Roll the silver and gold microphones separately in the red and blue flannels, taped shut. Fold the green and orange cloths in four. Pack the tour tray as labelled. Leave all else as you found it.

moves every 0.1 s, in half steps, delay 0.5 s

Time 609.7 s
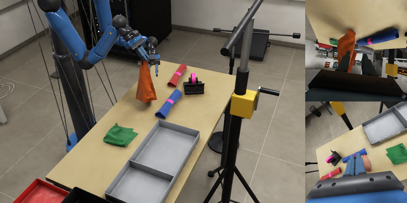C537 R484707612554579470435516426005e397718639 L490760655498553415600500498036e418724738

hold
hold
hold
hold
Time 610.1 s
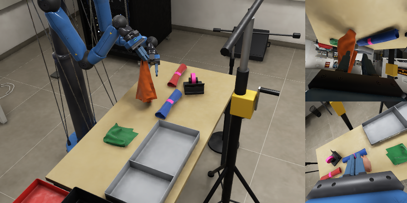C537 R484707612554579470435516426005e397718639 L490760655498553415600500498036e418724738

hold
hold
hold
hold
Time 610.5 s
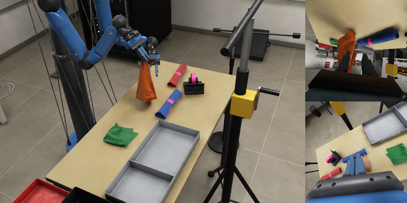C537 R484707612554579470435516426005e397718639 L490760655498553415600500498036e418724738

R496496506498498501500 L502498504500506500500
R492494511496496500500 L505496506500512500500
R492494515496494500500 L509496509498516501500
R491492518494494501500 L510494511498520501500
R488490520493492499500 L510494511498522501500
R487492522493492499500 L512494510498524501500
R488492524492492502500 L512494510500526500500
R486490525492492502500 L512494510499526498500
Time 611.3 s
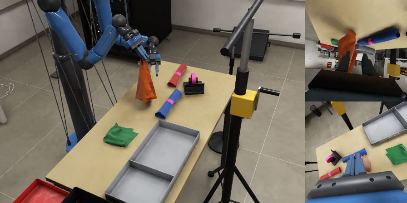C537 R483706613554579470436515425005e397718639 L490760656496553415600500495036e420724737

R486490525494492501500 L511494508498526501500
R486492525491490500500 L510494506498526501500
R488494524491490500500 L509494504498526501500
R488494524494492501500 L507494501498524501500
